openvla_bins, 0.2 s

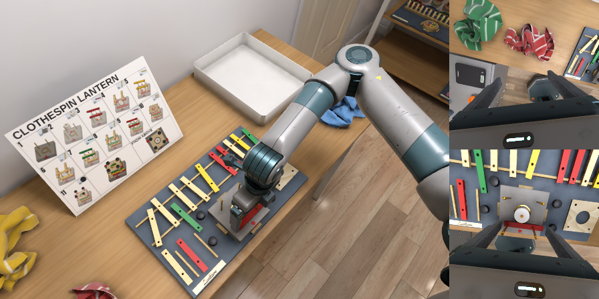R 75 174 882, -2 56 83, 70 -58 41, 122. L -287 367 461, -3 56 83, 37 -77 53, 128. Base. Camera 898, 3 -56 -83

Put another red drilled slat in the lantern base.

129 109 104 128 131 132 243 128 128 128 128 128 128 255 128 128 128
